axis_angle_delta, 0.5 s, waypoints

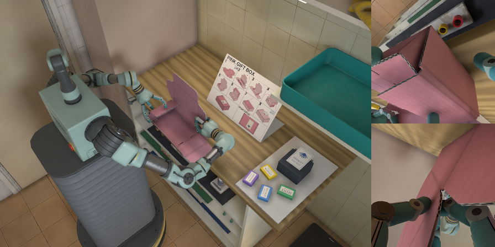R 533 -140 901, 5 98 -20, -99 7 9, 0, tips 0 -10 144, 3 3 141, -7 4 143. L 422 79 873, 26 -43 -86, 16 90 -40, 114, tips 0 61 147, 64 -36 146, -53 -30 146. Base. Camera -184 -1024 2191, 38 53 -76, 77 -63 -5

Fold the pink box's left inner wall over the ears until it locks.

right position: -0.2 0.1 -0.9; rotation: -0.71 0.66 0.25 1.0; gripper: 0.7; thumb: 0.0 1.7 -1.0; index: -1.5 -1.0 -1.2; middle: 2.0 -1.1 -1.5
left position: 0.5 -0.8 -0.2; rotation: 0.02 1.00 -0.03 2.6; gripper: 8.1; thumb: 0.0 -1.3 0.0; index: -2.2 1.2 0.3; middle: 2.1 1.2 -0.1
base: 0.0 0.0 0.0
